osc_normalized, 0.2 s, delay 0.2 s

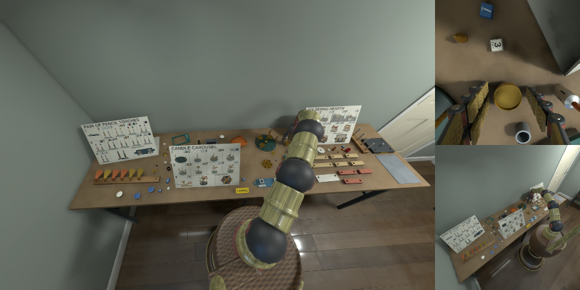R 519 -632 26, 0 0 -100, -71 -71 0, 60. Base. Camera 48 155 938, 57 -22 -79, -36 -93 0

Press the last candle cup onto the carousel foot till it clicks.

[0.002, -0.002, -0.003, -0.012, 0.004, -0.002, 0.75, 0.000, 0.000, 0.000]
